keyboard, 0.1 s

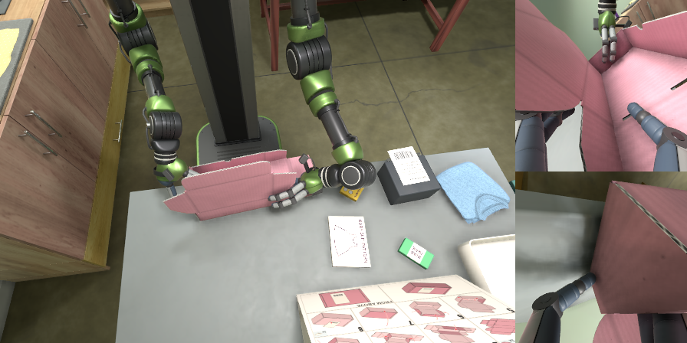R -218 789 314, 53 68 -52, 84 -30 45, 20, tips 0 -16 144, 12 31 146, -12 12 146. L 11 772 320, -94 21 -27, -4 72 69, 75, tips 0 47 145, 12 -45 147, -12 -45 147. Base. Camera 819, -4 89 46, 100 5 0

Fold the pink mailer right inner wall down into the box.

R> r1 z2 thumb 0 0 1 L> z15
